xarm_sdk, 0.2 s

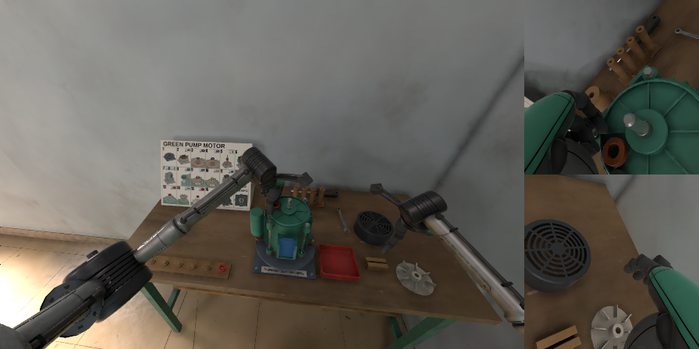R 502 -352 147, -5 6 -100, 63 -77 -8, 96, tips 15 -37 106, 21 129 107, 3 130 108, -13 131 105, -30 124 84. L 536 19 220, -7 2 -100, -97 25 8, 27, tips 17 -18 107, 16 -76 107, 6 -44 74, -10 -40 66, -22 -39 59. Base. Camera 108 10 648, 81 9 -59, 11 -99 0
right.set_servo_cartesian([501.6, -351.6, 147.4, -175.3, -0.1, 39.3])
right.set_gripper_position(850)
right.move_thumb(15.3, -36.7, 106.4)
right.move_index(21.0, 129.2, 107.3)
right.move_middle(3.5, 130.1, 108.0)
right.move_ring(-12.7, 130.7, 104.6)
right.move_little(-30.4, 124.4, 84.2)
left.set_servo_cartesian([535.9, 19.5, 220.3, 175.7, -0.2, -104.2])
left.set_gripper_position(235)
left.move_thumb(16.7, -18.1, 106.7)
left.move_index(16.3, -75.8, 107.3)
left.move_middle(6.5, -43.6, 74.0)
left.move_ring(-9.9, -40.0, 65.8)
left.move_little(-21.6, -39.1, 59.4)
base.move(0.0, 0.0, 0.0)

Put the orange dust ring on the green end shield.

right.set_servo_cartesian([501.4, -351.5, 147.5, -175.3, -0.1, 39.3])
right.move_thumb(15.3, -36.4, 105.5)
right.move_index(20.9, 129.3, 107.3)
right.move_middle(3.5, 130.2, 108.0)
right.move_ring(-12.6, 130.9, 104.5)
right.move_little(-30.3, 125.4, 83.0)
left.set_servo_cartesian([536.1, 19.4, 214.9, 175.8, -0.2, -104.4])
left.move_thumb(16.6, -17.9, 106.7)
left.move_index(16.2, -75.6, 107.7)
left.move_middle(6.4, -43.6, 74.5)
left.move_ring(-9.9, -40.1, 66.3)
left.move_little(-20.8, -39.1, 59.5)
base.move(-0.1, 0.0, 0.0)
